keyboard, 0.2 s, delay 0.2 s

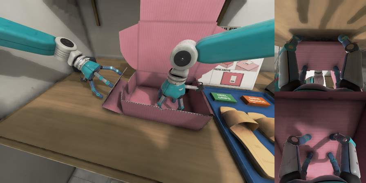R 133 306 264, 0 100 0, -84 0 -54, 65, tips 0 -39 123, 40 0 123, 0 39 123, -40 0 123. L -123 252 337, 74 65 -18, -29 55 79, 117, tips 0 66 123, 66 0 123, 0 -65 124, -66 0 123. Base. Head 12 41. Camera 321, 0 66 75, 100 0 0

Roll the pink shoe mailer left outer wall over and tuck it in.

R> x15 L> d9 f1 s2 l1
